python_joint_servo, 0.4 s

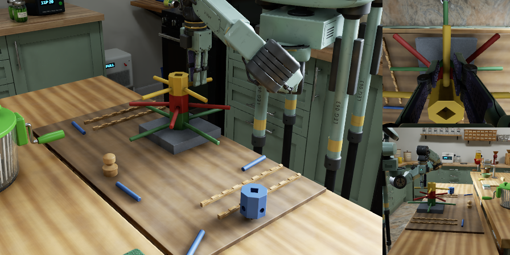R joints -24 108 51 129 50 105 77, 410 -204 184, -1 0 -100, 25 97 0, 23. Torso joints 602. Base. Camera 1437 552 621, -72 -54 -43, -60 80 -1
arm.servo_j([-0.418, 1.882, 0.891, 2.259, 0.872, 1.838, 1.343])
arm.gripper.move(0.023)
torso.move(0.602)
base.move(0.000, 0.000, 0.000)

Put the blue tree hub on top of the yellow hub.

arm.servo_j([-0.451, 1.897, 0.837, 2.238, 0.826, 1.872, 1.348])
arm.gripper.move(0.026)
